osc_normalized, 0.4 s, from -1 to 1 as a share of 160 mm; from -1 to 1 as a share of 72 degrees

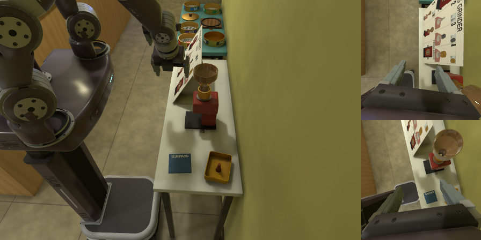R 363 113 393, 4 40 -92, 100 -10 0, 94. L 289 373 369, 8 38 -92, 98 -21 0, 76. Base. Camera 428 -558 862, -4 68 -73, 100 4 -3

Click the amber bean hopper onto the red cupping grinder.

done
